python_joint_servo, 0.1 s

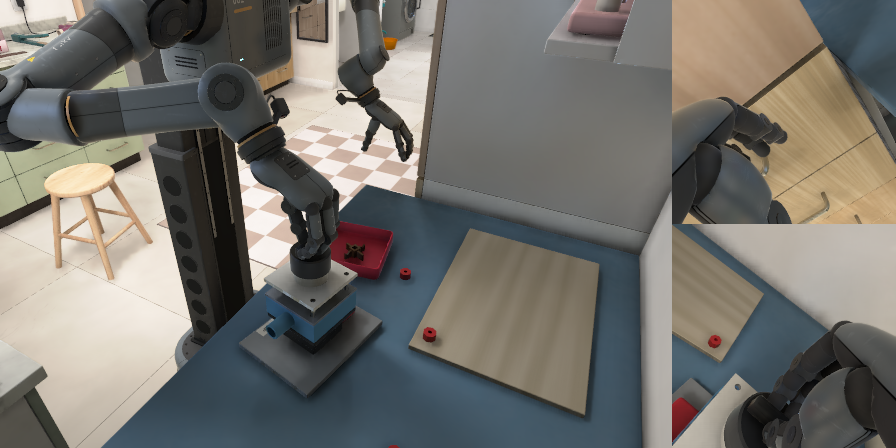R joints -22 68 13 133 46 -66 39, 467 -401 199, 1 -1 -100, 99 -12 1, 7, tips 17 34 123, 24 58 125, 6 56 124, -13 54 121. L joints 15 92 -52 141 -162 53 -97, 345 235 46, 1 0 -100, -100 0 -1, 96, tips 17 13 122, 29 -106 123, 6 -107 125, -18 -107 121. Torso joints 768. Camera 727 -861 580, -36 75 -56, 90 44 1
right.servo_j([-0.386, 1.188, 0.219, 2.319, 0.803, -1.151, 0.688])
right.gripper.move(0.007)
right.move_thumb(0.017, 0.034, 0.123)
right.move_index(0.024, 0.058, 0.125)
right.move_middle(0.006, 0.056, 0.124)
right.move_ring(-0.013, 0.054, 0.121)
left.servo_j([0.253, 1.607, -0.913, 2.460, -2.824, 0.918, -1.689])
left.gripper.move(0.096)
left.move_thumb(0.017, 0.013, 0.122)
left.move_index(0.029, -0.106, 0.123)
left.move_middle(0.006, -0.107, 0.125)
left.move_ring(-0.018, -0.107, 0.121)
torso.move(0.768)

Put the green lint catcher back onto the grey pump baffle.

right.servo_j([-0.391, 1.184, 0.214, 2.317, 0.795, -1.144, 0.687])
right.gripper.move(0.000)
right.move_thumb(0.019, 0.056, 0.115)
right.move_index(0.023, 0.045, 0.120)
right.move_middle(0.006, 0.050, 0.121)
right.move_ring(-0.013, 0.051, 0.119)
